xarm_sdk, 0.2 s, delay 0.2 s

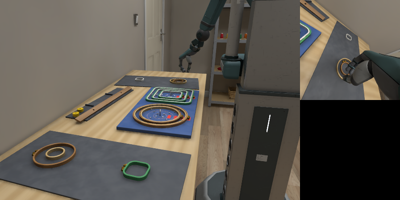R 267 396 97, 2 -10 -99, 40 91 -9, 13, tips 15 33 125, 21 61 125, 4 61 125. Base. Camera -1135 293 400, 92 22 -34, 23 -97 0
arm.set_servo_cartesian([267.0, 395.5, 96.6, -175.0, 3.4, 156.4])
arm.set_gripper_position(115)
arm.move_thumb(15.3, 32.8, 124.5)
arm.move_index(21.0, 60.9, 125.3)
arm.move_middle(4.3, 60.6, 125.2)
base.move(0.0, 0.0, 0.0)

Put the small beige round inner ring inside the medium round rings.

arm.set_servo_cartesian([278.7, 388.4, 96.0, -177.9, -0.1, 148.8])
arm.set_gripper_position(111)
arm.move_thumb(15.2, 32.8, 124.6)
arm.move_index(21.0, 61.1, 125.3)
arm.move_middle(3.6, 60.6, 125.2)
